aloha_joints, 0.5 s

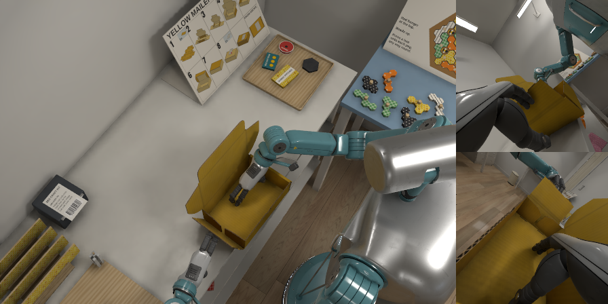R joints 39 7 -39 90 -135 78 147, 466 19 815, 1 0 -100, 25 97 1, 96, tips 15 -11 123, 22 107 124, 4 110 124. L joints 17 35 7 83 114 -88 -82, 441 275 892, 15 -67 -73, -17 70 -69, 68, tips 15 -5 125, 21 -89 125, 4 -88 126. Torso joints 289. Base. Camera 155 631 2365, 26 -39 -88, -82 -57 1
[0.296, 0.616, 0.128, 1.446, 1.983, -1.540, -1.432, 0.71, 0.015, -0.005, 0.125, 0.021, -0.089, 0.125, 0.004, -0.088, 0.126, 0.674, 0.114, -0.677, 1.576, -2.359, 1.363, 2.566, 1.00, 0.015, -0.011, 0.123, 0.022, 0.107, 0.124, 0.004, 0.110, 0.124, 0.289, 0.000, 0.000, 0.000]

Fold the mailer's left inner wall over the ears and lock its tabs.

[0.452, 0.522, -0.031, 1.359, 2.003, -1.610, -1.473, 0.77, 0.015, -0.003, 0.124, 0.021, -0.091, 0.125, 0.004, -0.091, 0.125, 0.682, 0.112, -0.691, 1.551, -2.372, 1.386, 2.572, 0.88, 0.016, -0.011, 0.123, 0.021, 0.106, 0.124, 0.005, 0.087, 0.128, 0.288, 0.000, 0.000, 0.000]
